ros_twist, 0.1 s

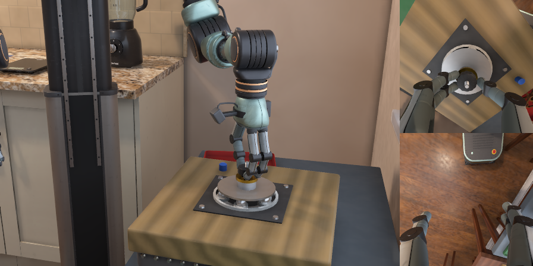R 479 -197 206, 0 0 -100, 0 100 0, 126, tips 0 -75 146, 12 74 147, -12 74 147. L 509 347 167, 0 0 -100, -97 -24 0, 31, tips 0 28 145, 12 -21 147, -12 -21 146. Base. Camera 1406 94 561, -93 16 -33, 17 99 1

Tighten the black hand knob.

right_twist: {linear: {x: 0.000, y: 0.000, z: 0.000}, angular: {x: 0.00, y: 0.00, z: 0.00}}
right_gripper: {position: 0.126}
right_thumb: {thumb_x: 0.000, thumb_y: 0.000, thumb_z: 0.000}
right_index: {index_x: 0.000, index_y: 0.000, index_z: 0.000}
right_middle: {middle_x: 0.000, middle_y: 0.000, middle_z: 0.000}
left_twist: {linear: {x: -0.007, y: 0.005, z: -0.001}, angular: {x: 0.00, y: 0.00, z: -1.71}}
left_gripper: {position: 0.000}
left_thumb: {thumb_x: 0.000, thumb_y: -0.165, thumb_z: -0.070}
left_index: {index_x: 0.000, index_y: 0.126, index_z: -0.048}
left_middle: {middle_x: 0.000, middle_y: 0.122, middle_z: -0.050}
cmd_vel: {linear: {x: 0.000, y: 0.000}, angular: {z: 0.00}}
